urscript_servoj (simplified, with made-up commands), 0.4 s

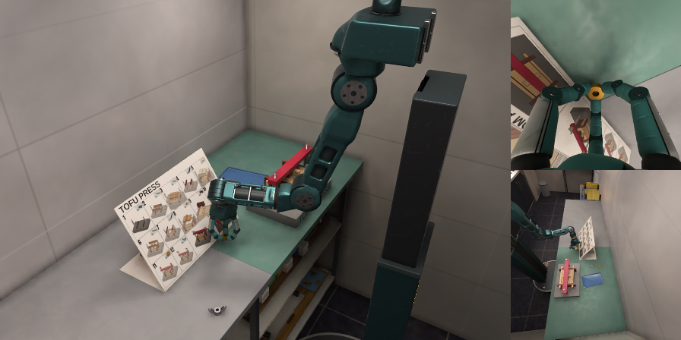R joints -16 11 80 -40 -84 -98, 456 36 38, 0 0 -100, -44 90 0, 19, tips 0 -18 152, 16 9 151, -15 9 151. Torso joints 835. Base. Camera -171 987 1001, 40 -75 -53, -89 -47 -1
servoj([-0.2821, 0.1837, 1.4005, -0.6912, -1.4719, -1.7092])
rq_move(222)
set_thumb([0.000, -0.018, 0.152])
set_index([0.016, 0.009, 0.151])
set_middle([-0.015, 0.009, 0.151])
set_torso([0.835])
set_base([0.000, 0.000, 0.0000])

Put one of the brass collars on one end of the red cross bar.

servoj([-0.1583, 0.1270, 1.7170, -0.6650, -1.6322, -1.9307])
rq_move(247)
set_thumb([0.000, -0.002, 0.144])
set_index([-0.002, -0.001, 0.141])
set_middle([0.003, -0.001, 0.141])
